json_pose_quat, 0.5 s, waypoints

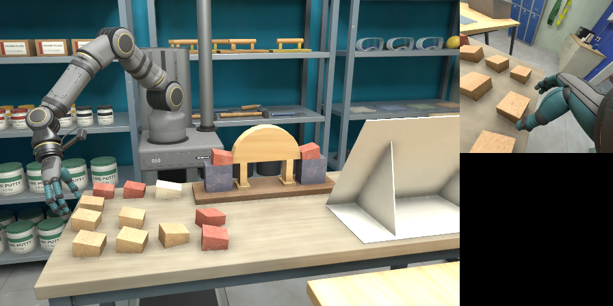R 505 -236 66, 6 38 -92, 99 -15 0, 70, tips 13 -3 105, 18 81 106, 3 80 105. Base. Camera 1329 -2 423, -94 17 -30, 18 98 -1
{"arm": {"position": [0.505, -0.236, 0.066], "rotation": [0.128, -0.744, -0.639, -0.150], "gripper": 0.070, "thumb": [0.013, -0.003, 0.105], "index": [0.018, 0.081, 0.106], "middle": [0.003, 0.080, 0.105]}, "base": [0.000, 0.000, 0.000]}

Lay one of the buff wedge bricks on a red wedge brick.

{"arm": {"position": [0.507, -0.220, 0.041], "gripper": 0.061, "thumb": [0.013, 0.002, 0.105], "index": [0.018, 0.076, 0.106], "middle": [0.003, 0.074, 0.105]}}
